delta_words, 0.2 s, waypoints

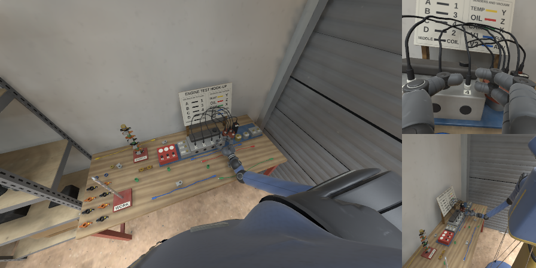R 170 886 723, -33 -1 95, 94 -5 32, 22, tips 0 -23 158, 15 22 160, -15 22 160. Base. Camera 1011, 0 75 66, 100 0 0

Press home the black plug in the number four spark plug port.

R left 1 down 2 away 5 tipaway 0 close 1t500501500i500500500m500500500 B500500500
